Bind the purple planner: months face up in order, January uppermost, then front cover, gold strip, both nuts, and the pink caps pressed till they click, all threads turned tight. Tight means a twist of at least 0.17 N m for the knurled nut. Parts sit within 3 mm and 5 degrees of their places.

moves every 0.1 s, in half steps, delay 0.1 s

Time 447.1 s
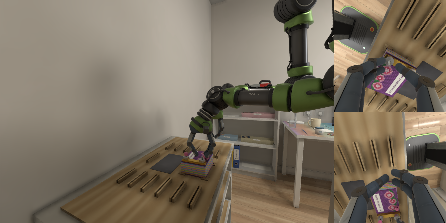C507 R563553448500600500585500448003t500489645i512510647m488510646e664492439 L535558401501600500400501506022t500520645i512481646m488481647e605492333

L502492499
L502480499501502502500
L506476504501510502500
L511484510500524500500
L516494517500536500500
L518500520500542500500
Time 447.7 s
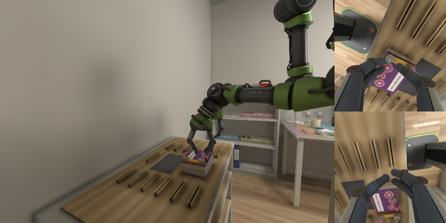C507 R563553448500600500585500448003t500489645i512510647m488510646e664492439 L535555401500600500401500511022t500520645i512481647m488481647e606492332

L518502520500544500500
L518502520500546500500
L518502520502546499500
L521502521502546499500
L520504519502544499500
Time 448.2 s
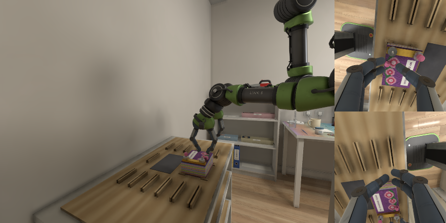C507 R563553448500600500585500448003t500489645i512510647m488510646e664492439 L539555406500600499410501543022t500520645i512481647m488481647e607492331

L516508517500538500500
L512510512500526500500
L507512506500514500500
L503508503
hold
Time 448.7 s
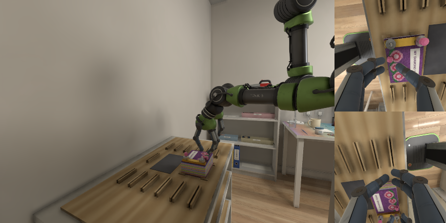C507 R563553448500600500585500448003t500489645i512510647m488510646e664492439 L542557409500600499423501564022t500520645i512481647m488481647e607492330

L502502499
hold
hold
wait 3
L502512499
L500524500
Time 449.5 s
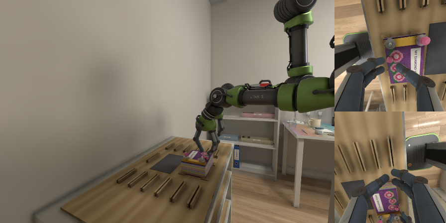C507 R563553448500600500585500448003t500489645i512510647m488510646e664492439 L542558410501600499424501564022t500520645i512481647m488481647e607492330

L500534500
L500532500t500496500i500504500m500505500
L502524499t500495500i500505500
L502514499m500505500
Lt500495500i500505500m500505500
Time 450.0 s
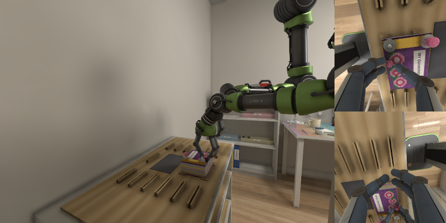C507 R563553448500600500585500448003t500489645i512510647m488510646e664492439 L542564410501600499424501564017t500518645i512483647m488484647e606492331

Lt500498499i500502499m500503499
L502500499t500494498i500504498m500505498
Lt500499500i500501500m500501500
Lt500496499i500503499m500503499
Lt500494498i500506499m500505499
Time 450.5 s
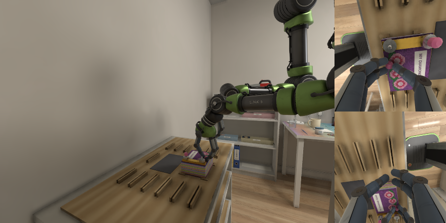C507 R563553448500600500585500448003t500489645i512510647m488510646e664492439 L542565410501600499424501564008t500513645i512487646m488489646e606492331

Lt500493497i500507498m500506498
L502498499
L500492500t500494498i500508497m500502499
L498486501t500495498
L492474506m500500501
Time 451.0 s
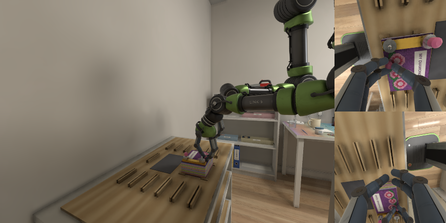C507 R563553448500600500585500448003t500489645i512510647m488510646e664492439 L542565410501600499424501564004t500511644i512488646m488493645e606492331

L488466508
L488468508t500496499i500507498
L491478504t500505503i500496502m500496501
Lt500506503
hold
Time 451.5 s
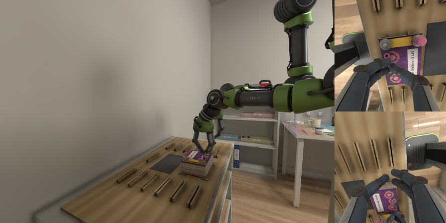C507 R563553448500600500585500448003t500489645i512510647m488510646e664492439 L539559411501600499424501564000t500508643i512494645m488492646e605492333

L502498499
hold
hold
hold
hold
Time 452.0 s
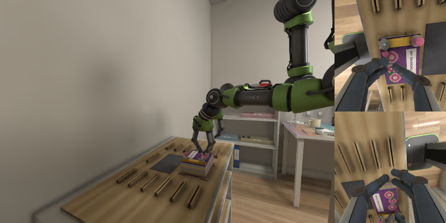C507 R563553448500600500585500448003t500489645i512510647m488510646e664492439 L539559411501600499424501564007t500512645i512489646m488489647e605492333

hold
Lt500509500i500491500m500491500
Lt500510500i500490500m500490500
Lt500508500i500492500
Lm500496500
hold
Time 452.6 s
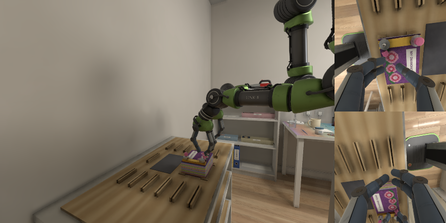C507 R563553448500600500585500448003t500489645i512510647m488510646e664492439 L539559411501600499424501564024t500521645i512480646m488480647e605492333

hold
L501498497500498500500
L502498495501494502500
L503498492501484502500
L503500488500472500500
L501500484500464500500
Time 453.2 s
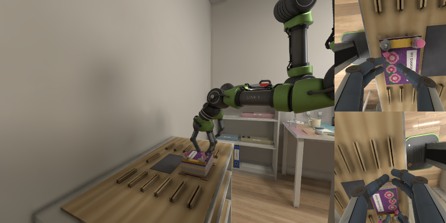C507 R563553448500600500585500448003t500489645i512510647m488510646e664492439 L539559410500600500420500560026t500522646i512479647m488479647e606492332

L502500481500460500500
L503502483500462500500
L503506488500470500500
L503514492500480500500
L502522495
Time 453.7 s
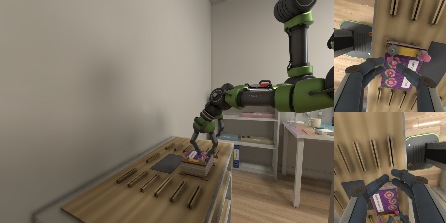C507 R563553448500600500585500448003t500489645i512510647m488510646e664492439 L539560407501600500407501537026t500522646i512479647m488479647e606492332

L503524497
L502522499
L500518500
L497512503
L494506507
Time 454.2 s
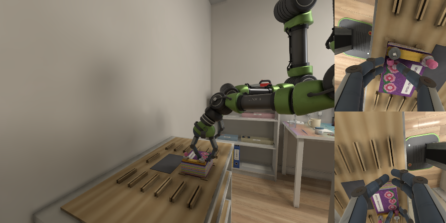C507 R563553448500600500585500448003t500489645i512510647m488510646e664492439 L539564407501600500406501535026t500522646i512479647m488479647e605492332

L493502510
L493498510
L493498510
L492498510
L492500510
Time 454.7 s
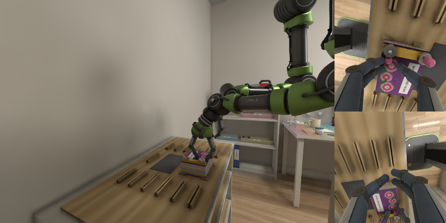C507 R563553448500600500585500448003t500489645i512510647m488510646e664492439 L537565409501600500406501535026t500522646i512479647m488479647e604493334

L493500510
L494498507
hold
hold
hold
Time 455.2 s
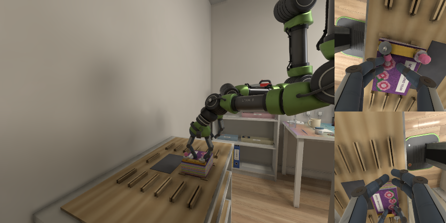C507 R563553448500600500585500448003t500489645i512510647m488510646e664492439 L536565411501600500406501535026t500522646i512479647m488479647e602493336

hold
hold
hold
hold
hold
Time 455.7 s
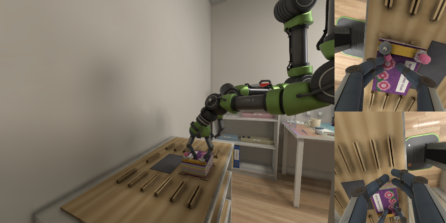C507 R563553448500600500585500448003t500489645i512510647m488510646e664492439 L536565411501600500406501535026t500522646i512479647m488479647e602493336

hold
Rt500497501i500503501m500503501
Rt500481505i500518505m500519505
Rt500461506i500534506m500533506
Rt500452503i500547502m500551502
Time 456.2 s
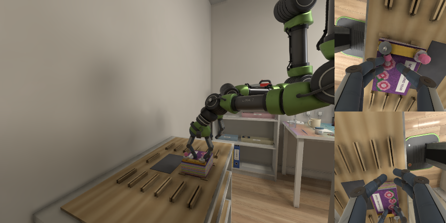C507 R563553448500600500585500448023t500479649i512519650m488519650e664492439 L536565411501600500406501535026t500522646i512479647m488479647e602493336

Rt500459497i500546496m500545496
Rt500472494i500532494m500532494
Rt500483495i500519495m500517495
Rt500491497
hold
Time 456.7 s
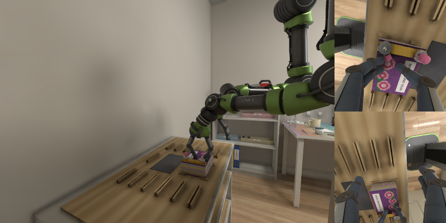C507 R563553448500600500585500448126t500427647i512572647m488572647e664492439 L536565411501600500406501535026t500522646i512479647m488479647e602493336

L503500501
L502500505
L502500508
L498498510
L495498509
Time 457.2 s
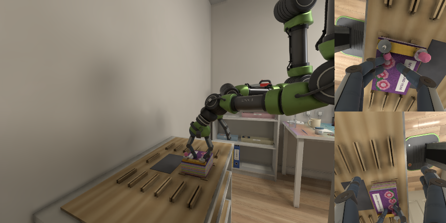C507 R563553448500600500585500448126t500425646i512574647m488574647e664492439 L536565412501600500406501535026t500522646i512479647m488479647e602493337

L493498508
L492498506
L492498506
L492498506
L492500506
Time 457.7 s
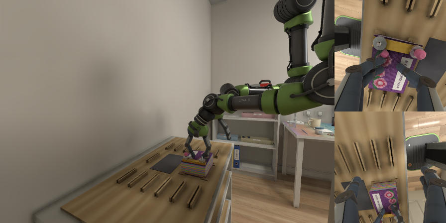C507 R563553448500600500585500448126t500425646i512574647m488574647e664492439 L534565414501600500406501535026t500522646i512479647m488479647e600493339

L493500503
L495500502
L496498502
hold
hold
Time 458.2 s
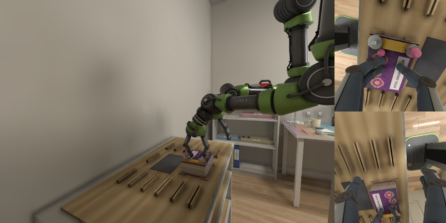C507 R563553448500600500585500448126t500425646i512574647m488574647e664492439 L532565415501600500406501535026t500522646i512479647m488479647e599493341

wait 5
L503490501
L505480502500498500500
L510474493500488500500
L512474483500478500500
L513482472500466500500
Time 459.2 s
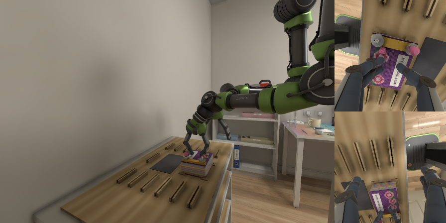C507 R563553448500600500585500448126t500425646i512574647m488574647e664492439 L533562415501600500405501531026t500522646i512479647m488479647e600493340

L515490467500458500500
L515498465500454500500
L515500467498454501500
L513502470498460501500
L511504475498466501500
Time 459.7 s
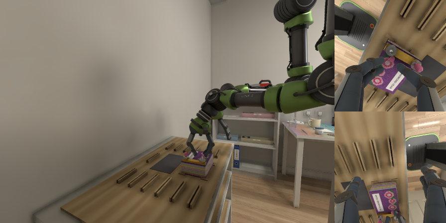C507 R563553448500600500585500448126t500425646i512574647m488574647e664492439 L536560408500600500400500501026t500522646i512479647m488479647e602493337

L508512483500478500500
L507518490
hold
L504508498
L504502500
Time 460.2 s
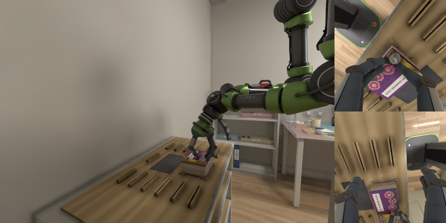C507 R563553448500600500585500448126t500425646i512574647m488574647e664492439 L537563405501600500401501488026t500522646i512479647m488479647e602493336

L508500503
L511498504
L511498506
L510500507
L510502507
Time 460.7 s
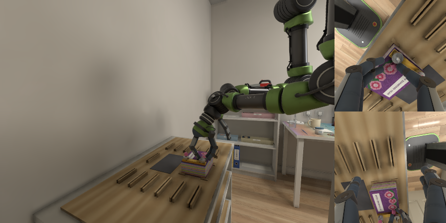C507 R563553448500600500585500448126t500425646i512574647m488574647e664492439 L538563406500600500401500488026t500522646i512479647m488479647e602493336

L510504507
L510506507
L511506506
L511504506
L511502506
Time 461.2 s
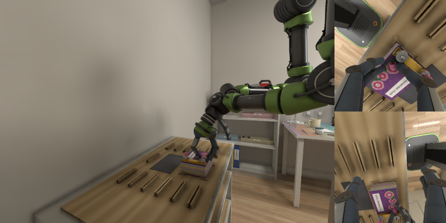C507 R563553448500600500585500448126t500425646i512574647m488574647e664492439 L540564408500600500401500488026t500522645i512479647m488479647e601493337

L512502508
L511500510
L511500510
hold
L505496502
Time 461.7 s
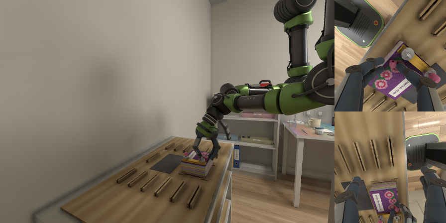C507 R563553448500600500585500448126t500425646i512574647m488574647e664492439 L542565410500600500401500488026t500522645i512479647m488479647e601493337

L501484497
L500470496t500501500i500499500m500499500
L498468496500508500500
L497472499500516500500
L496484502500530500500
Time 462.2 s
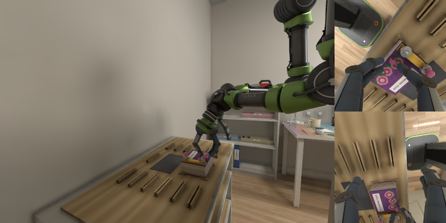C507 R563553448500600500585500448126t500425646i512574647m488574647e664492439 L542561409500600500400500491027t500523646i512479647m488478647e601493337

L498490505500538500500
L498494505500546500500
L499494507501548502500
L498496505501548502500
L498496505500548500500
